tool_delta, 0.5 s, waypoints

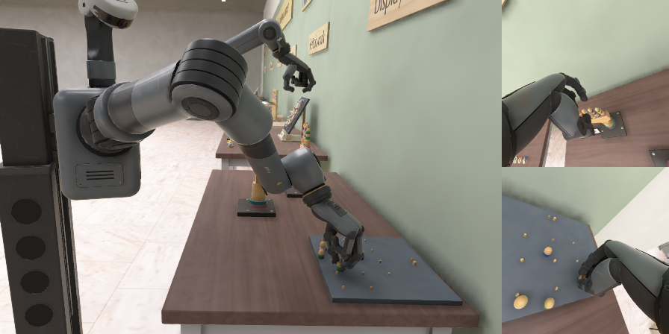R 208 373 723, 0 100 1, 80 1 -60, 7, tips 17 34 123, 24 57 125, 6 58 125, -13 41 62. L 162 34 1273, 0 100 0, -95 0 -32, 14, tips 17 -25 107, 26 -68 110, 6 -44 75, -13 -40 67. Base. Camera 1156, 1 23 97, 100 -3 0

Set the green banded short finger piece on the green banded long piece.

R530446428500500495493t501509497i500494498m500497499r500501496 L500501500500500500499t500500500i500500500m500500500r500500500 B500500500
